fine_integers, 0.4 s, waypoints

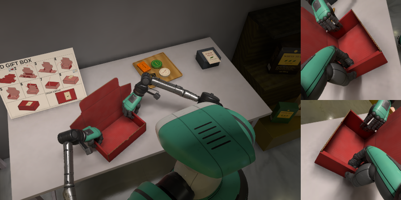R 525 -121 61, 0 0 -100, 6 100 0, 5, tips 15 35 123, 21 55 124, 4 56 124, -13 57 122, -27 57 109. L 527 122 63, 1 0 -100, -6 100 0, 5, tips 15 -37 124, 21 -56 124, 4 -58 124, -12 -58 121, -27 -59 109. Base. Camera -69 382 1174, 42 -45 -78, -72 -70 1
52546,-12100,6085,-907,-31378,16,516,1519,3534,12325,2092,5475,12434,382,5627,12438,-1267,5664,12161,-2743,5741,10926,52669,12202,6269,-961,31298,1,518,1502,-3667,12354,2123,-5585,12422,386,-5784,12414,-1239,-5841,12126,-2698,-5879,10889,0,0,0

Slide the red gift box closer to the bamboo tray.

52759,-12228,5567,-1039,-31322,57,0,1621,4971,11830,2054,4952,12240,393,5397,12347,-1233,5279,12073,-2712,5539,10916,52784,12221,5923,-1038,31357,1,0,1802,-5514,11653,2027,-4840,12183,405,-5515,12328,-1195,-5601,12061,-2714,-5701,10894,5124,-7209,809
